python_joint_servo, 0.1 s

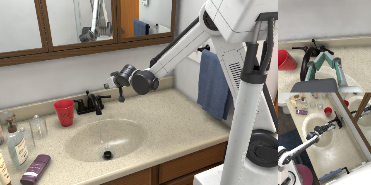R joints -28 29 137 -28 39 34, 761 304 179, 82 10 -56, 12 -99 0, 0. Torso joints 296. Camera -409 690 774, 80 -39 -46, -44 -90 0
arm.servo_j([-0.487, 0.504, 2.397, -0.487, 0.685, 0.601])
arm.gripper.move(0.000)
torso.move(0.296)

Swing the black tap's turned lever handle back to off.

arm.servo_j([-0.487, 0.506, 2.399, -0.487, 0.686, 0.601])
torso.move(0.272)
